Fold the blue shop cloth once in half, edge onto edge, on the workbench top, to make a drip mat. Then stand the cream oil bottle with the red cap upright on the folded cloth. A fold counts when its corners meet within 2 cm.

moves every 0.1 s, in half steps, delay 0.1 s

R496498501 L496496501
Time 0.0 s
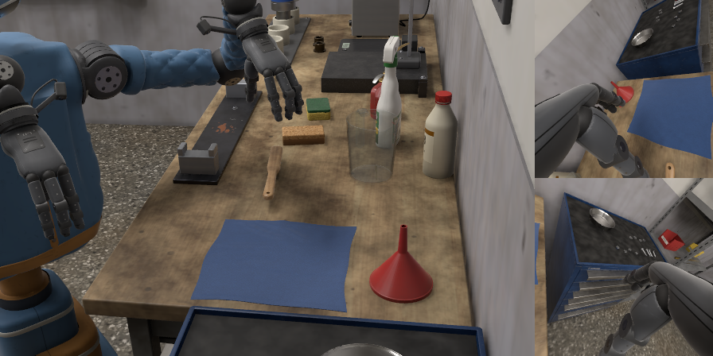C528 R411634488500600500558500418096t517487622i529606624m506607625r482607621e331595464 L493629576500600500443500582096t517513622i529394623m506393625r482393621e468633652

hold
Lr501511502
Lr504542495
Lr505564468
Lr504554450
Lr501527455
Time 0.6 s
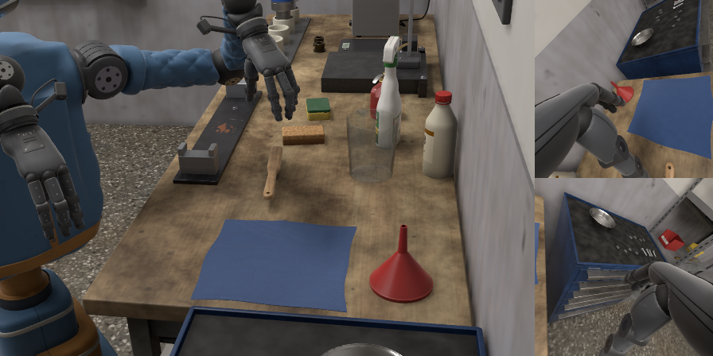C528 R411635488500600500558500418096t517487622i529606624m506607625r482607621e331595464 L493629576500600500443500582096t517513622i529394623m506393625r486434616e468633652

hold
Lr500501492
Lr500499495
Lr500499496
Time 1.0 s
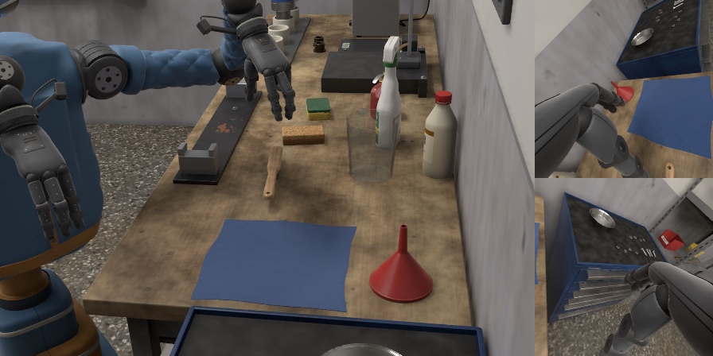C528 R411634489500600500558500418096t517487622i529606624m506607625r482607621e331595464 L493629576500600500443500582096t517513622i529394623m506393625r487461571e468633652

Le505510490
Le508520482
Le508522477
Le509520473
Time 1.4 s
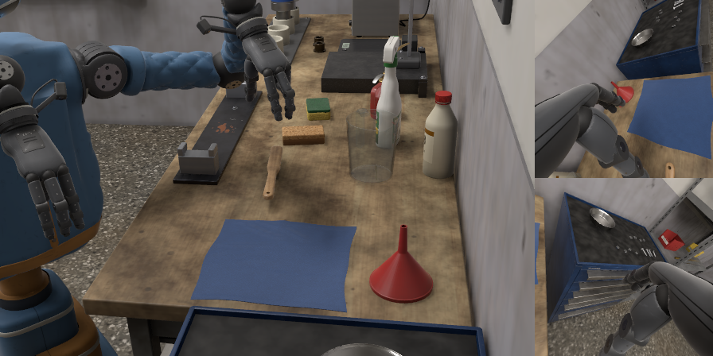C528 R410635489500600500558500418096t517487622i529606624m506607625r482607621e331595464 L493629576500600500442500582096t517513622i529394623m506393625r487460567e469635650

Le508520476
Le508522476
Le508522471
Le509524467
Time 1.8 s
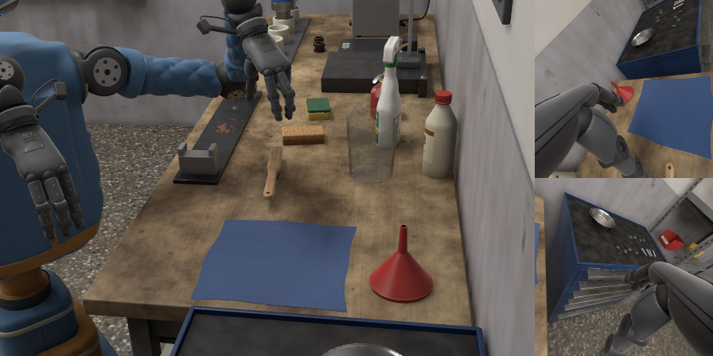C528 R410635489500600500558500418096t517487622i529606624m506607625r482607621e331595464 L493629576500600500443500582096t517513622i529394623m506393625r487460567e471640644

Lt500499500i500501500m500501500e508522465
R494496500 L500504489500496500500t500494502i499506501m500507500
R490494497 L505510474500492500500t500488502i499511501m500512500e502486510
R486490497 L511520455500488500500t500486502i499514501m500512500e500458532
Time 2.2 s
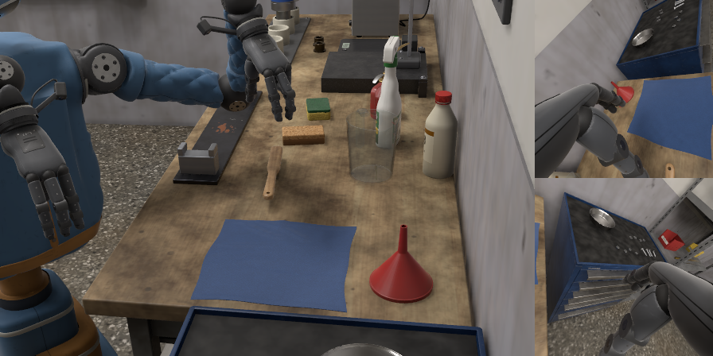C528 R410634488500600500558500418096t517487622i529606624m506607625r482607621e331594464 L493630575500600500442500581096t517512622i529396624m506395625r487460567e472644638

R483488496 L517528438500484500500t500489500i499513500m500512500e504440528
R483488496 L516530436499482498500t500491499i499512500m500512500e508438516
R483492496 L514526443499484498500t500491499i499511500m500512500e510442509
R484490498 L514522452497486499500t500488500i499512500m500512500e512462487
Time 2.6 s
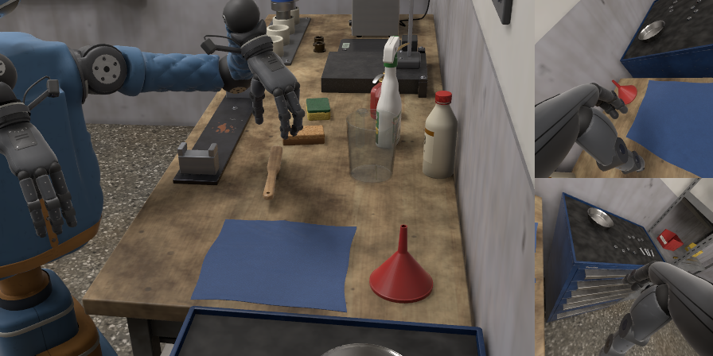C528 R408633487500600500558500418096t517487622i529606624m506607625r482607621e328594463 L497636563500600501433499574069t517497624i527413625m506410625r487460567e473633644

R484490498 L514522454497484499500t500487500i499512500m500512500e516498464
R481488495 L519530437497482499500t500489500i499512500m500512500e523538427
R474484493 L524538418498478501500t500490500i499505500m500511500
R470482490 L524542407500476500500t500491500i500505500m500505500
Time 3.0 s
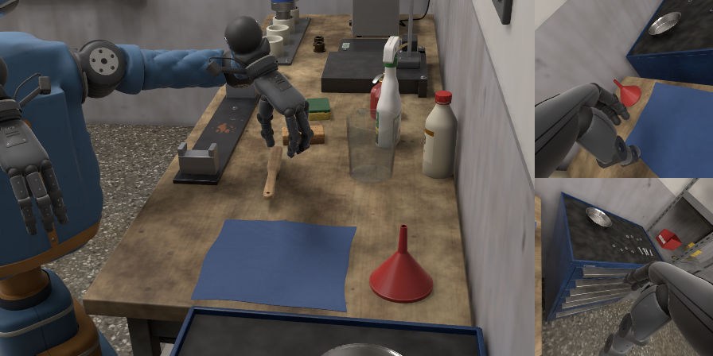C528 R405631487500600500558500418096t517487622i529606624m506607625r482607621e325593463 L501642552500600500424500565040t517483624i526427625m506425625r487460567e477632636

R469480491 L522540408501474497500t500499500
R467478493 L523542410499474498500t501488497i499510498m500507498r500499498
R467480493 L526542411499474498500t500498500i500501500m500502500r500499500
R467480491 L526544413499472498500t500492499i500504499m500504499r500500499
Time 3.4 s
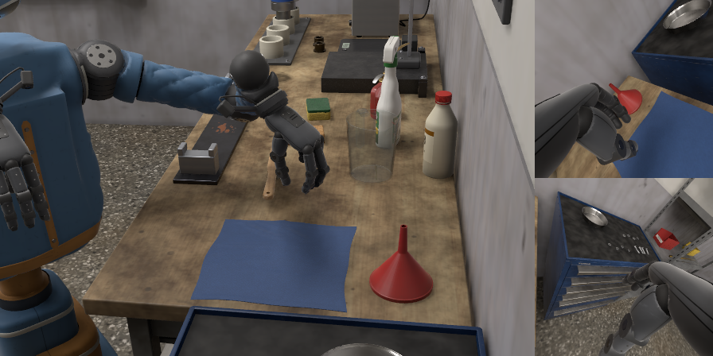C528 R399627484500600500558500418096t517487622i529606624m506607625r482607621e320592461 L507652531499600500413499550027t517476623i525433625m506432624r487460567e479642612

R469480491 L526546413499472498500t499503501i500496501m500498501r500500501
R469482491 L523546416499470498500
R471482492 L523548420499466498500
R474482495 L522554425499474498500
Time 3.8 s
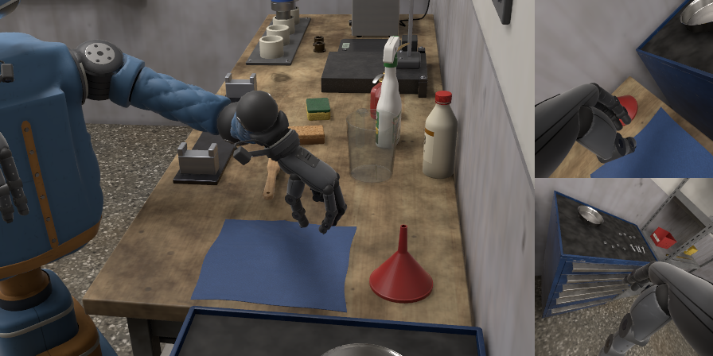C528 R392623482500600500558500418096t517487622i529606624m506607625r482607621e313591460 L514662512499600501405499530023t517472623i525433625m506434624r487459567e476646590

R477484496 L521562432499488498500
R480488497 L513574456
R483490496 L506578483
R487490499 L502566499498498501500
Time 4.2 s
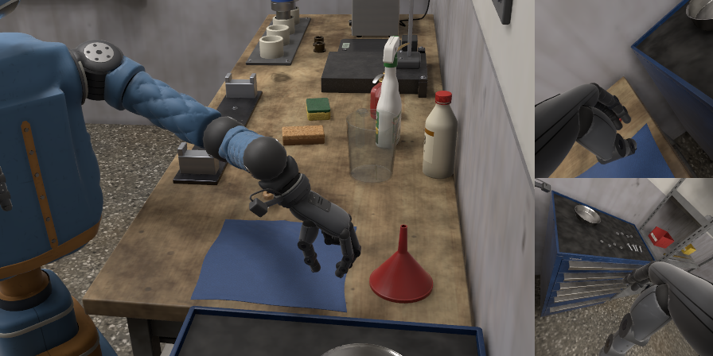C528 R388621481500600500558500418096t517487622i529606624m506607625r482607621e309591460 L518675497500600501402500519025t517474623i525432625m506433625r487459567e470647575

R489492500 L499544503
L496522501
L496508501
hold
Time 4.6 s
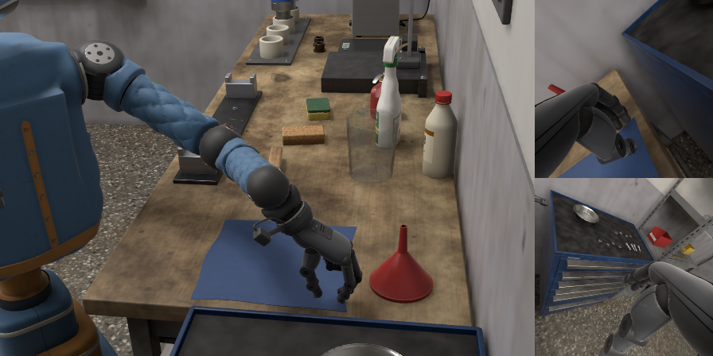C528 R386619480500600500558500418096t517487622i529606624m506607625r482607621e307590459 L518686497499600500402499518025t517474623i525432625m506433625r487459567e468651575

hold
L499496503
hold
R496496501 L499494503
L497492503
R497496503
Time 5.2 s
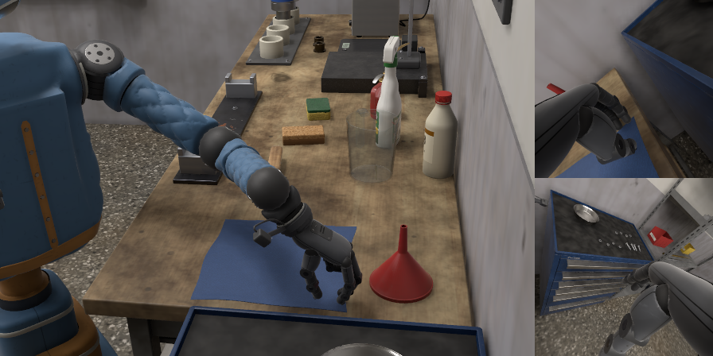C528 R386619480500600500558500418096t517487622i529606624m506607625r482607621e307590459 L518687497499600500402499518025t517474623i525432625m506433625r487459567e468651575

R497496503 L497496503
hold
hold
L499498503
L501504502
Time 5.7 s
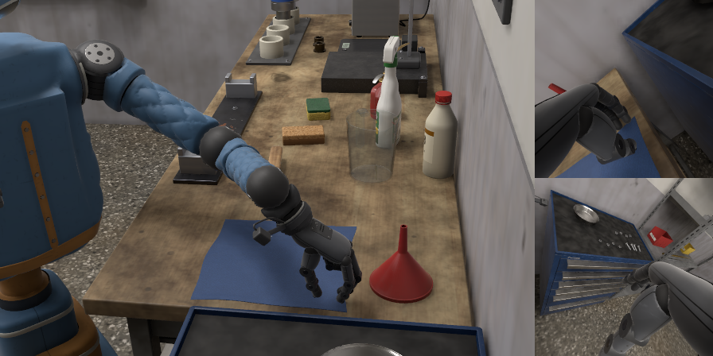C528 R385619480500600500558500418096t517487622i529606623m506607625r482607621e307590460 L518686497499600500402499518025t517474623i525432625m506433625r487459567e468651576

L501508504
L499508503500502500500
L499506503
L497504503
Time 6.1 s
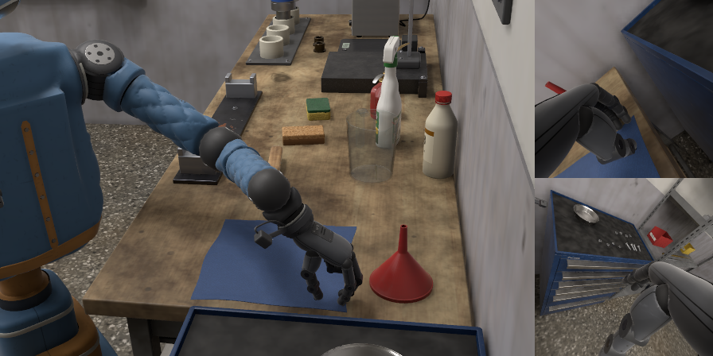C528 R385619480500600500558500418096t517487622i529606624m506607625r482607621e307590460 L519688497499600500402499518025t517474623i525432625m506433625r487459567e468652576

L497504503
L498502501
L498502501
L498504501
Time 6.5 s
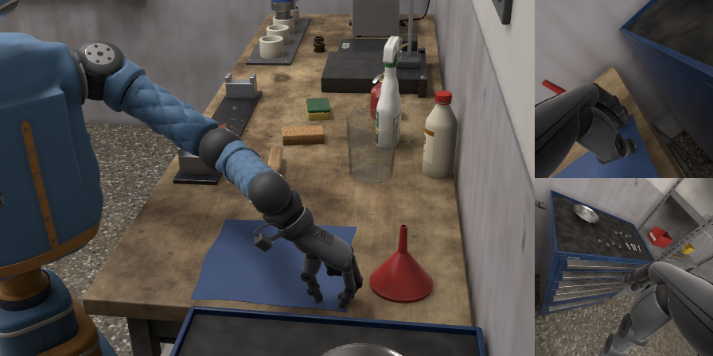C528 R385619480500600500558500418096t517487622i529606623m506607625r482607621e307590460 L519690497499600500402499519025t517474623i525432625m506433625r487459567e468653576

L496506501
L496504501
Lm500499500
hold
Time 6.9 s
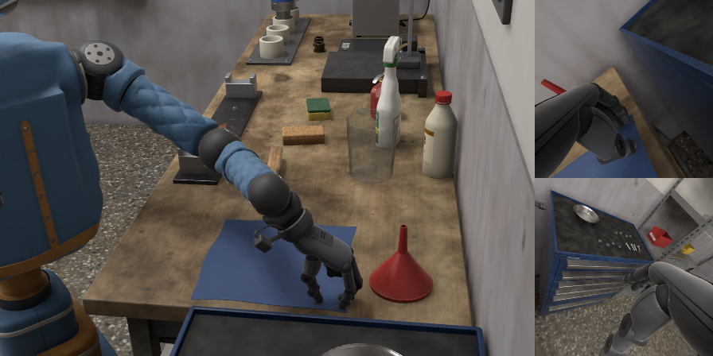C528 R385619480500600500558500418096t517487622i529606624m506607625r482607621e307590460 L519690497500600500402500519025t517474623i525433625m506433624r487459567e468653576

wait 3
L496506501
hold
Lt500497500i500503500m500503500
Lt500496500i500505500m500504500
L496508501501500502500t500496500m500504500
Lt500496500i500505500m500504500
L495508504t500496500i500505500m500504500
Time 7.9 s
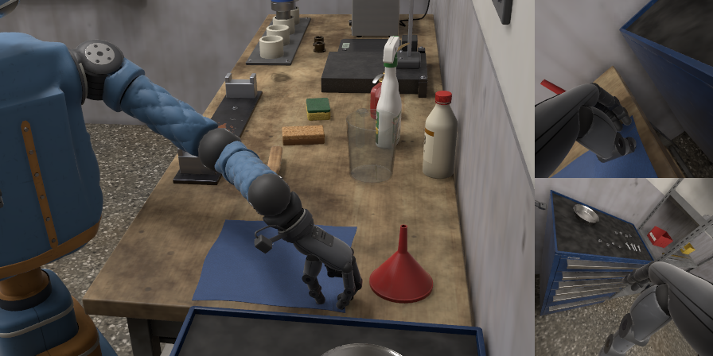C528 R385619480500600500558500418096t517487622i529606623m506607625r482607621e307590460 L519690497500600500402500518019t517471623i525436625m506436624r487459567e468653576

Li500505500m500504500
Lt500496500i500505500m500504500
Lt500496500i500505500m500504500
L495506504t500496500i500505500m500504500
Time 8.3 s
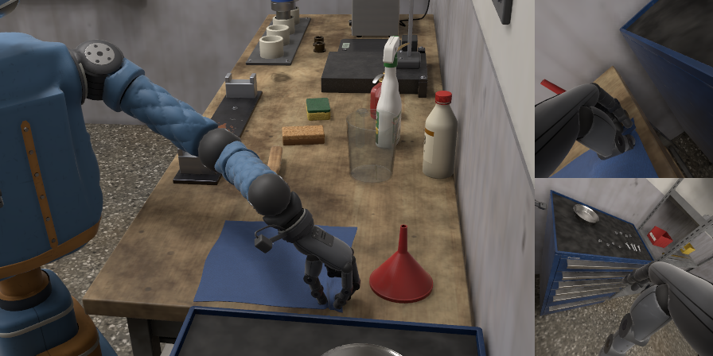C528 R385619480500600500558500418096t517487622i529606623m506607625r482607621e307590460 L519690497500600499402500518010t516467623i525441625m506441624r487459567e468653576

Lt500496500i499505500m500504500
Lt500496500i499506500m500505500
Lt500496500i499506500m500505500
Lt500495500i499506499m500505500
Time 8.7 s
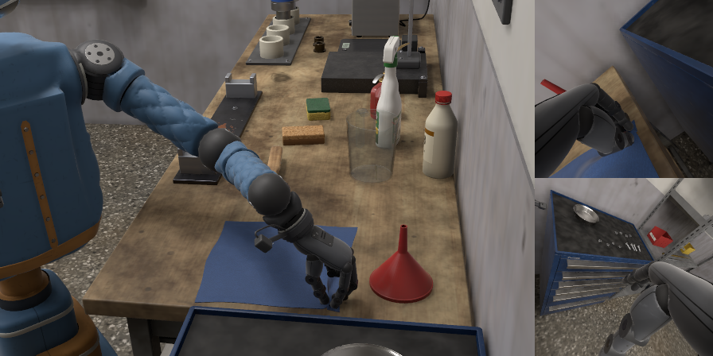C528 R385619480500600500558500418096t517487622i529606624m506607625r482607621e307590460 L519690497500600499402500518001t516463624i524446625m506446624r487459567e468653576

Lt500495500m500505500
Lt500494500m500504500
L497506503t502488496i499508497m500505497r500500499
L497506503t504472487i499516493m500512492r500500497
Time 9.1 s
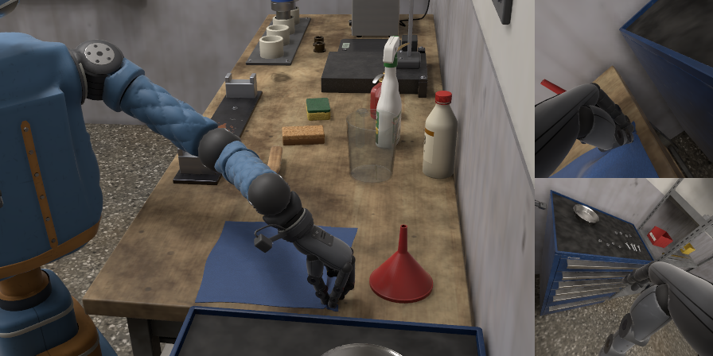C528 R385619480500600500558500418096t517487622i529606624m506607625r482607621e307590460 L519690497500600500402500518000t516461624i524449625m506450625r487459567e468653576

Lt507460476i498523488m500519487
Lt507461476i498524488r500500497
Lr500500497
Lt507463477r500500497
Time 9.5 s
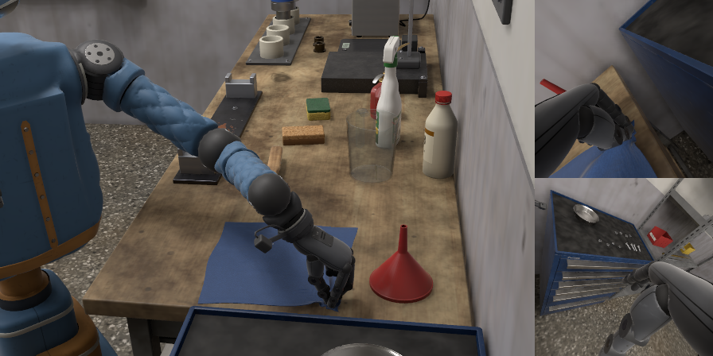C528 R385619480500600500558500418096t517487622i529606623m506607625r482607621e307590460 L519690497499600500402499518000t516456623i524450625m506455622r487459564e468653576

L499502503r500500497
Lr500500497
L496500506499500498500
L489492517499498492500r500499497
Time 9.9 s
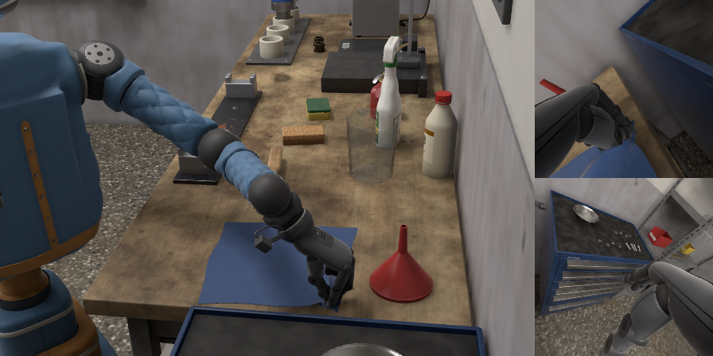C528 R385619480500600500558500418096t517487622i529606623m506607625r482607621e307590460 L519690497499600500402499518000t516456623i524451624m506455622r487459560e468653576

L485482527499498485500
L478472536497496480500
L473468542495496476500r500499499
L478474536497496480500r500499499
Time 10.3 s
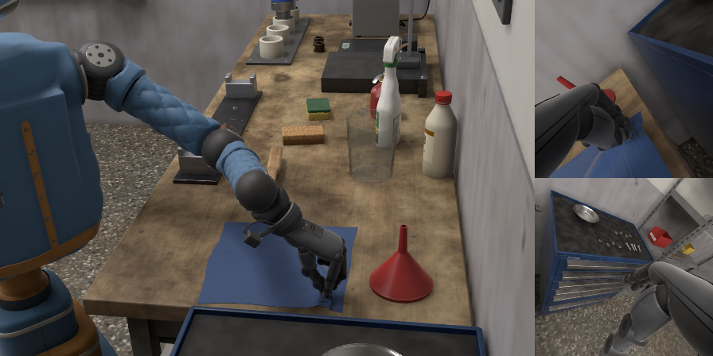C528 R386619480500600500558500418096t517487622i529606624m506607625r482607621e307590460 L516687502510600498402510517000t516456623i524451624m506455622r487458557e469656583

L483482524499498485500
L491490510
Lt501502501i500498500m500494503r500501503
Lr500502506
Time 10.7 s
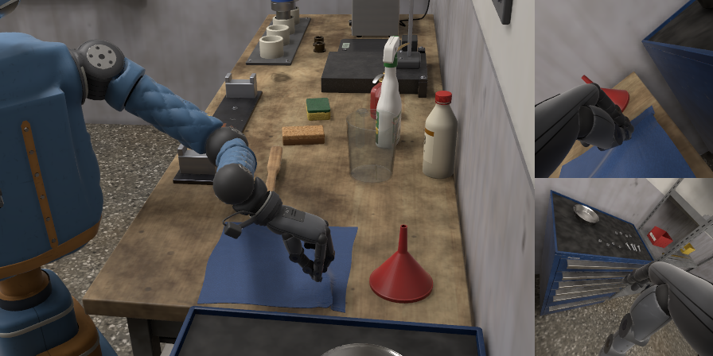C528 R385619480500600500558500418096t517487622i529606623m506607625r482607621e307590460 L513683507521598497403521515000t516456623i524451624m506455622r486457556e470658590

Lt502496499i500502499m500497501r500502507
Lt502487495i499508497m500503498r500500501
Lt502486495r500500497
L498498501t501490496i499507497m500502499r500500497
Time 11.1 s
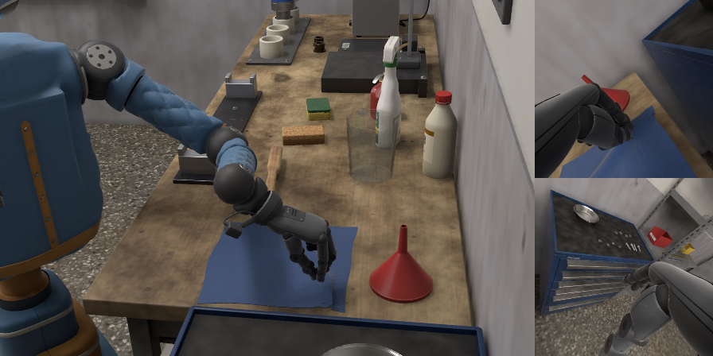C528 R385619480500600500558500418096t517487622i529606623m506607625r482607621e307590460 L513683507521598497403521515000t517457623i524447625m506452623r487459562e470658590

Lt501495498i500505498m500500499r500499497
Lt500500499i500502499m500498501r500499497
Lt500501499i500501499m500497501r500499499
Lt500500499i500502499r500500502
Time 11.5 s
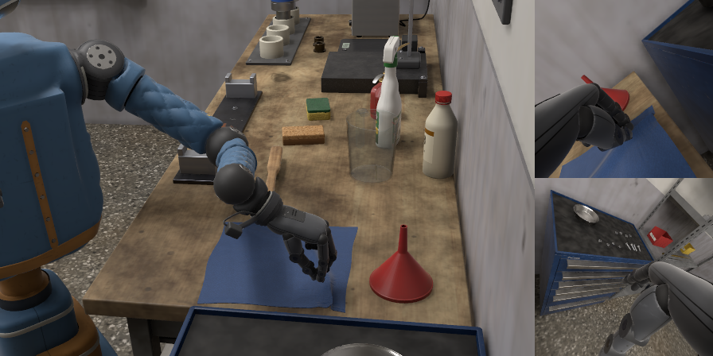C528 R385619480500600500558500418096t517487622i529606624m506607625r482607621e307590460 L513684507521598497403521515000t517457623i524447625m506451623r487458557e470658590

Lt500499499m500498501
L500498496501500502500t500501500i500499500m500496502r500501503
L506498487501500508500t500508501i501494501m500490502r500501504
L515496477501502515500t500513501i501488501m500486502r500501506
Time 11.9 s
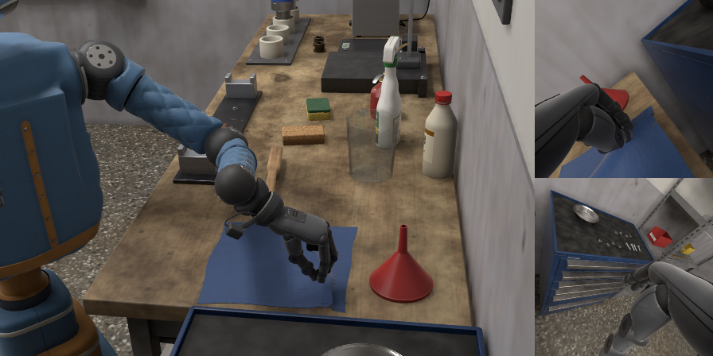C528 R385619480500600500558500418096t517487622i529606624m506607625r482607621e307590460 L514684507519598497403519515000t517458622i524446625m506449624r487459560e470658589

L522496468503504520500t500513500i501489500m500488500
L522496468504504522500t500508500r500500504
L517498472502502523500
L511506479501502515500
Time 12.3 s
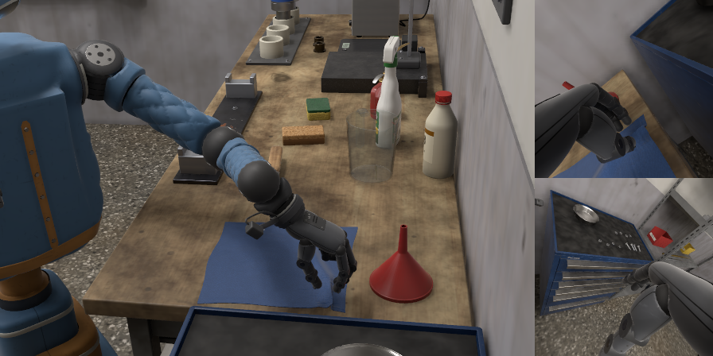C528 R386619480500600500558500418096t517487622i529606624m506607625r482607621e307590460 L518684500504600500402504517020t517471623i525435625m506435625r487459566e469654580

L506514487500502506500
L502512495i500501500m500501500
L500502500t500499501
hold
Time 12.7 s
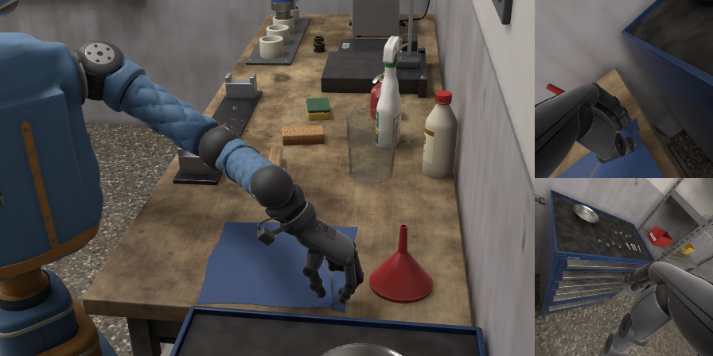C528 R385619480500600500558500418096t517487622i529606623m506607625r482607621e307590460 L519687497498600500402498518020t517472623i525435625m506435625r487459567e468652575

hold
Lt500499500
L498502501
L498508501
L496510501
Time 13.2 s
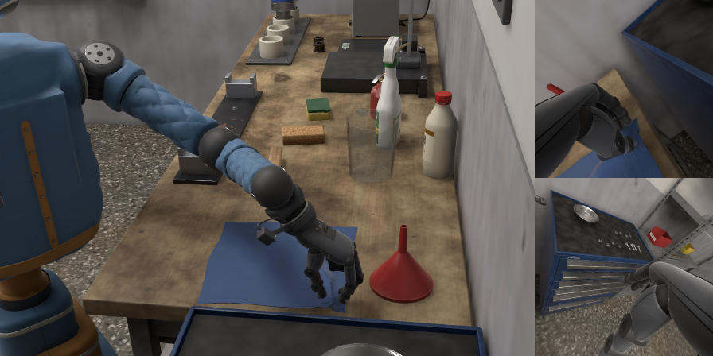C528 R385619480500600500558500418096t517487622i529606624m506607625r482607621e307590460 L520687497498600500402498518019t517471624i525435625m506436625r487459567e468652575

L497508503
L497504503
L499502503
L498502501
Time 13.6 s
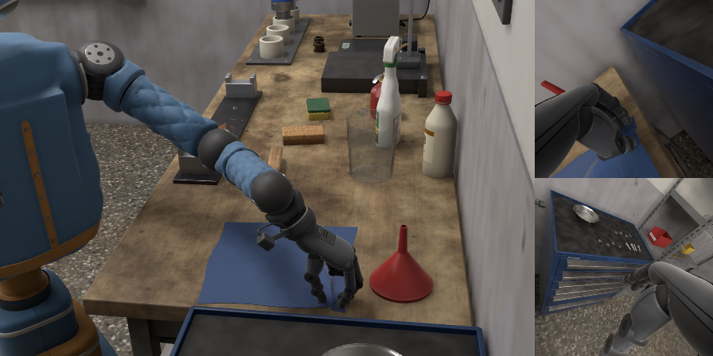C528 R385619480500600500558500418096t517487622i529606623m506607625r482607621e307590460 L519689497498600500402498518018t517470624i525435625m506436625r487459567e468653575

L498504501
hold
L496504501
hold
hold
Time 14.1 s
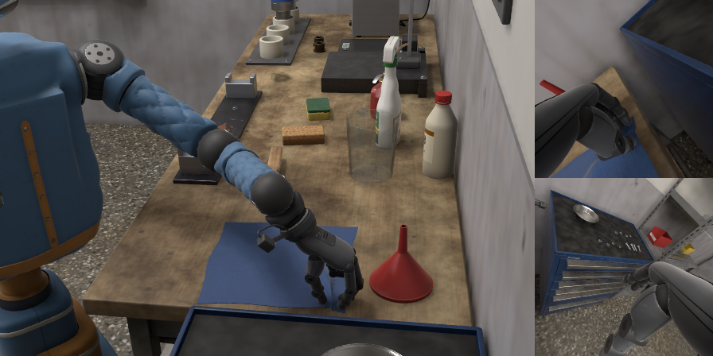C528 R385619480500600500558500418096t517487622i529606623m506607625r482607621e307590460 L520690497499600500402499518018t517470624i525436625m506436625r487459567e467653575

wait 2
L497506503
hold
Lt500496500i500504500m500504500
Lt500494500i499505500m500505500
Li499506500m500505500
Lt500494500i499506500m500505500
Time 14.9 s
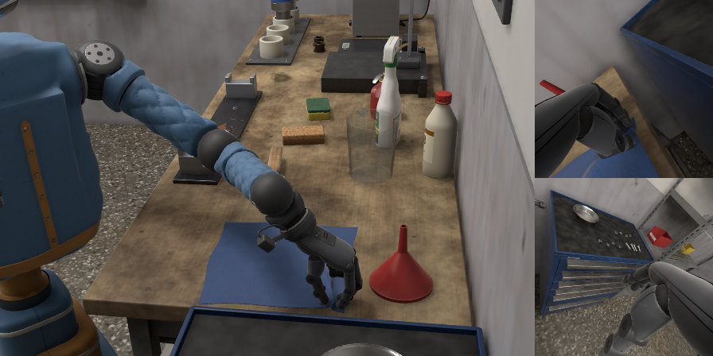C528 R385619480500600500558500418096t517487622i529606623m506607625r482607621e307590460 L520690497499600500402499518011t517467624i525439625m506440625r487459567e467653575

Lt500495500i499506500m500505500
Lt500495500i499506500m500505500
Lt500494500i499507500m500505500
Lt500493500i499507499m500505500
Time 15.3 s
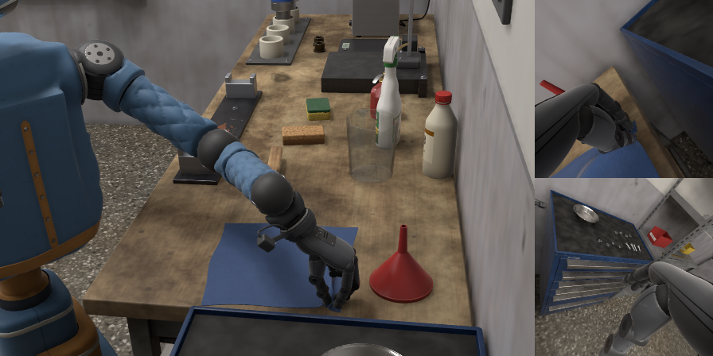C528 R385619480500600500558500418096t517487622i529606623m506607625r482607621e307590460 L520690497499600499402499518001t516462624i524445626m506445625r487459567e467653575

Lt500492499i499507498m500506499
Li500504498
Lt503477491i499514495m500509495r500500498
Lt506463482i498521491m500515491r500500497
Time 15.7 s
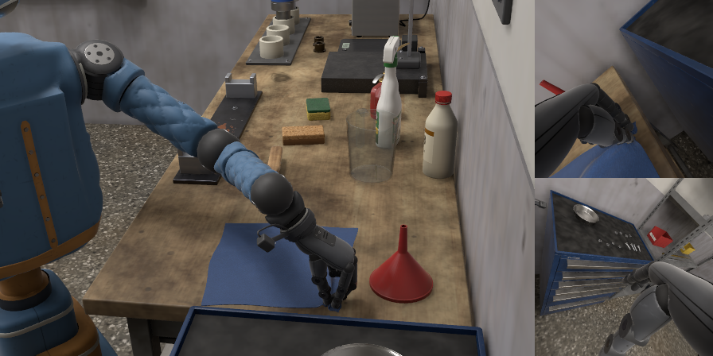C528 R385619480500600500558500418096t517487622i529606623m506607625r482607621e307590460 L520690497499600500402499518000t516461625i524447626m506450625r487459567e467653575

L497506503t508455473i498526487m500518487
Lt508460475i498524488m500517488r500500497
Lt508462476r500500497
hold
Lr500500497
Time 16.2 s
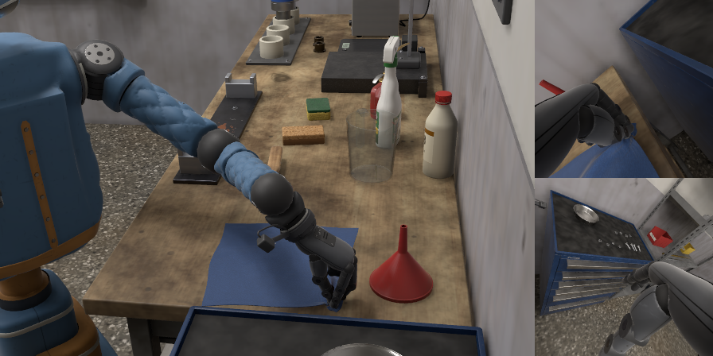C528 R385619480500600500558500418096t517487622i529606623m506607625r482607621e307590460 L520690497499600500402499518000t515453623i524449625m506451624r487459563e467653575

L499496503500500500500
Lr500500497
L498494505
L495488508r500499498
